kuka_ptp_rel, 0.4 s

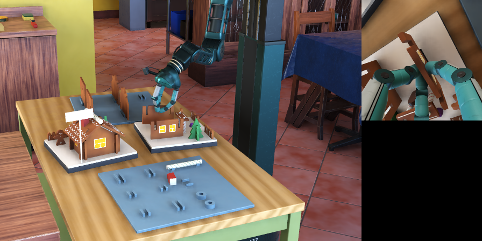R joints -44 15 94 -25 -57 -160, 483 293 97, 30 0 -95, -87 -41 -27, 3, tips 0 -8 152, 13 7 154, -7 4 151. Torso joints 716. Base. Camera 1156 2061 783, -37 -86 -36, -92 39 2

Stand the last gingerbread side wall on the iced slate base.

PTP_REL {A1 0.43, A2 -1.27, A3 0.16, A4 -0.13, A5 2.26, A6 0.81}
GRIP(0.0)
SET_thumb({thumb_x 0.0, thumb_y -1.2, thumb_z 0.8})
SET_index({index_x 1.0, index_y 0.5, index_z 0.5})
SET_middle({middle_x -1.0, middle_y 1.0, middle_z 0.0})
